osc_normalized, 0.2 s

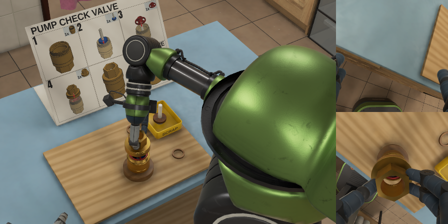R 578 -90 149, 0 0 -100, 58 -81 0, 35, tips 0 -26 144, 12 27 146, -12 27 146. L 534 255 101, 53 -27 -81, 6 -93 35, 126, tips 0 75 145, 12 -74 147, -12 -74 147. Camera -38 517 1128, 46 -53 -71, -73 -68 4

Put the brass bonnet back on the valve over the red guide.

[-0.005, -0.001, -0.038, 0.008, -0.006, 0.064, 0.67, 0.000, 0.000, 0.000, 0.000, 0.000, 0.000, 0.000, 0.000, 0.000, 0.000, 0.000, 0.000, 0.000, 0.000, 0.000, -1.00, 0.000, 0.000, 0.000, 0.000, 0.000, 0.000, 0.000, 0.000, 0.000]
